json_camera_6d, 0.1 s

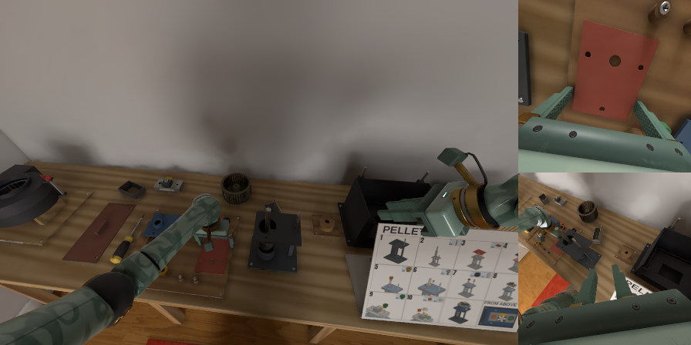R 283 83 429, -40 22 89, 79 -42 46, 27. L -159 261 734, 0 74 67, -100 -6 7, 110. Base. Camera 699, 0 -74 -67
{"right": {"position": [0.283, 0.083, 0.429], "rotation": [-0.470, -0.883, 0.005, 0.786, -0.416, 0.457], "gripper": 0.027}, "left": {"position": [-0.159, 0.261, 0.734], "rotation": [-0.089, 0.669, -0.738, -0.996, -0.060, 0.066], "gripper": 0.110}, "base": [0.000, 0.000, 0.000]}

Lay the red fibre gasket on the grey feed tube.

{"right": {"position": [0.283, 0.082, 0.429], "rotation": [-0.470, -0.883, 0.005, 0.786, -0.416, 0.457], "gripper": 0.027}, "left": {"position": [-0.159, 0.262, 0.734], "rotation": [-0.089, 0.669, -0.738, -0.996, -0.060, 0.066], "gripper": 0.101}, "base": [0.000, 0.000, 0.000]}
